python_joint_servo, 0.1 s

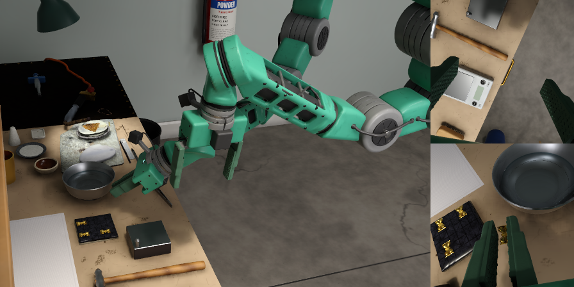R joints -37 15 23 58 110 83 42, 613 21 50, 72 -30 -62, -38 -92 0, 13. L joints 4 -17 87 52 117 159 -153, 480 249 219, 10 -10 -99, -99 -13 -9, 104. Torso joints 242. Base. Camera 807 1116 839, -32 -80 -51, -94 34 6
right.servo_j([-0.645, 0.259, 0.394, 1.012, 1.925, 1.455, 0.725])
right.gripper.move(0.013)
left.servo_j([0.078, -0.294, 1.513, 0.914, 2.046, 2.770, -2.678])
left.gripper.move(0.104)
torso.move(0.242)
base.move(0.000, 0.000, 0.000)

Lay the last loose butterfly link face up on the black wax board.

right.servo_j([-0.643, 0.333, 0.350, 0.943, 1.995, 1.319, 0.728])
right.gripper.move(0.000)
left.servo_j([0.078, -0.294, 1.514, 0.913, 2.046, 2.771, -2.678])
